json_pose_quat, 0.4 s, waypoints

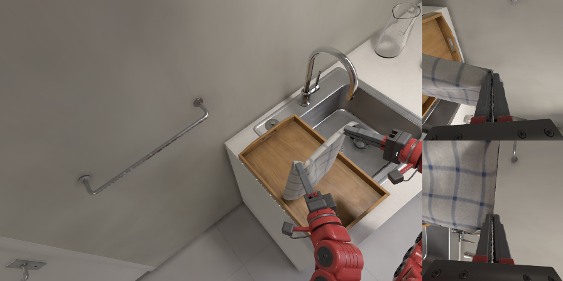R 512 -444 1248, 94 20 -27, 28 -1 96, 2. L 512 -264 1249, 88 -43 -21, 27 7 96, 3. Camera 339 -16 1924, 51 -14 -85, -56 -81 -20
{"right": {"position": [0.512, -0.444, 1.248], "rotation": [0.361, 0.523, 0.603, 0.483], "gripper": 0.002}, "left": {"position": [0.512, -0.264, 1.249], "rotation": [0.559, 0.620, 0.473, 0.283], "gripper": 0.003}}

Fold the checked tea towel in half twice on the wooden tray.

{"right": {"position": [0.550, -0.443, 1.217], "rotation": [0.334, 0.528, 0.612, 0.485], "gripper": 0.000}, "left": {"position": [0.551, -0.266, 1.217], "rotation": [0.541, 0.627, 0.484, 0.282], "gripper": 0.000}}
